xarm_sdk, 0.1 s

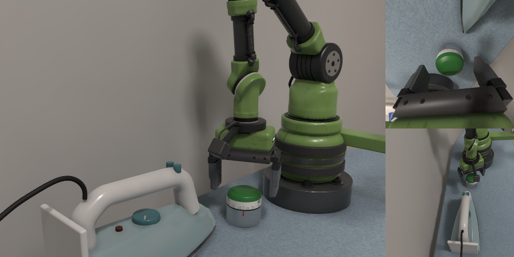R 183 -25 952, -2 0 -100, 41 -91 -1, 94. Camera 722 374 1221, -69 -68 -25, -70 72 0
arm.set_servo_cartesian([182.7, -24.7, 952.0, -179.4, 1.3, 24.3])
arm.set_gripper_position(850)

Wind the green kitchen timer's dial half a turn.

arm.set_servo_cartesian([192.5, -25.9, 1002.3, -179.3, 1.2, 24.5])
